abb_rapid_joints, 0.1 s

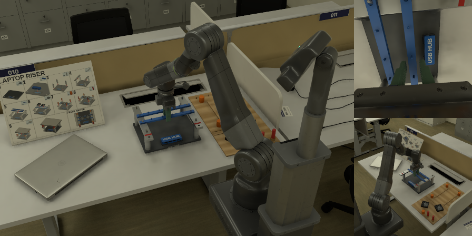R joints -26 42 84 0 54 -64, 550 167 112, 0 0 -100, -100 1 0, 27. Torso joints 454. Base. Camera -843 581 1213, 75 -25 -61, -33 -94 -2
MoveAbsJ [-26.0,41.9,83.9,0.1,54.2,-63.6], vmax, fine, tool0;
g_MoveTo 26.9;
Set_torso [454.0];
Set_base [0.0,0.0,0.0];

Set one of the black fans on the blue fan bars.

MoveAbsJ [-25.8,39.9,83.3,0.1,56.9,-64.7], vmax, fine, tool0;
Set_base [-0.1,0.0,0.0];
